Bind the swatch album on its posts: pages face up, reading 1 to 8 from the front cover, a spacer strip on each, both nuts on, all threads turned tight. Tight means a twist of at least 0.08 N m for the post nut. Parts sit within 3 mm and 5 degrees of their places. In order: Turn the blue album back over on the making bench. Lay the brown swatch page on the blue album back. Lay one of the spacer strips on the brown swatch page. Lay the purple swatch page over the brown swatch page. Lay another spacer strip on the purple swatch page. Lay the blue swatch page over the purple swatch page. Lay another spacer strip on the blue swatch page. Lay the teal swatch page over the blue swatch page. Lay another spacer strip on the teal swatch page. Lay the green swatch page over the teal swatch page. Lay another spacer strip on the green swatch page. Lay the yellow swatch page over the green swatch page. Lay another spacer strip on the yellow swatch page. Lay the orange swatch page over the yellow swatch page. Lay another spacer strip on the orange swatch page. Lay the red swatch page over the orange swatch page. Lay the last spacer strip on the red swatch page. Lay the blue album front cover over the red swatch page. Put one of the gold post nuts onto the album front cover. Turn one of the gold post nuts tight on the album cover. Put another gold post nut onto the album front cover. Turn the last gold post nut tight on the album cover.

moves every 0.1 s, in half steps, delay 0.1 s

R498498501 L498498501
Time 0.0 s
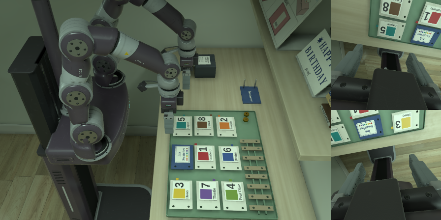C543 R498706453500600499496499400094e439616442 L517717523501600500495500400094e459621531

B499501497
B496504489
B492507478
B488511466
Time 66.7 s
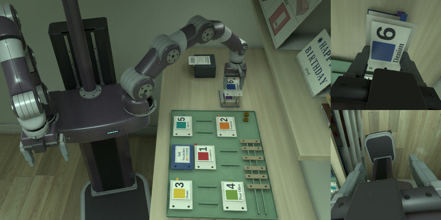C543 R405706414499600500402499481094e380617468 L574763565500600500600500496065e528663533

L493504499
L497506499500500500500
L497508499
L496512498
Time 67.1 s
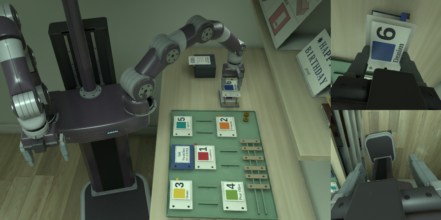C543 R405706414499600500402499481094e380617468 L573765565500600500600500496065e528665533

L499516498
L499526498
L499532498
L499536498
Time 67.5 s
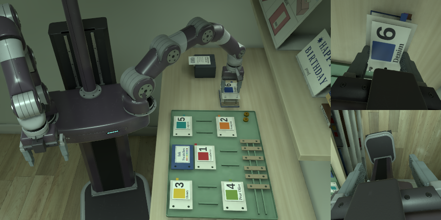C543 R405706414499600500402499481094e380617468 L573769565500600500600500496065e529667534

L499532498
L497522499
L497512499
hold
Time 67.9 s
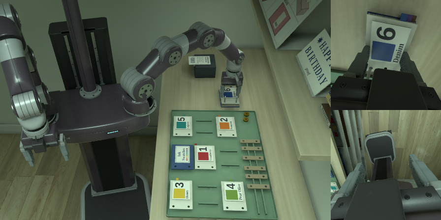C543 R405706414499600500402499481094e380617468 L573776565499600500600501496065e531673535

L499500498500500500497
hold
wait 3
L499498498500500500509
hold
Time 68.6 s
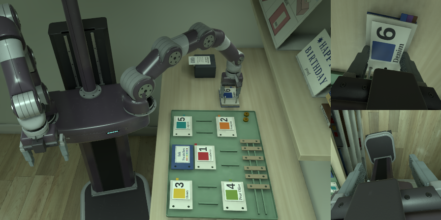C543 R405706414499600500402499481094e380617468 L573776565500600500600500496065e531673535

hold
hold
L497492499
L497480499
L499458498
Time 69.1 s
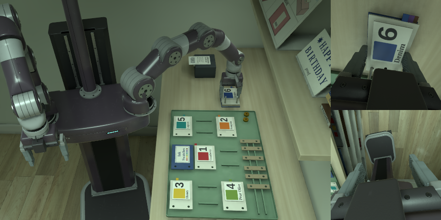C543 R405706414499600500402499481094e380617468 L573775565500600500600500496074e530671534

L498432497
L500428484500506500500
L500450463500512500500
L502474435498522501500
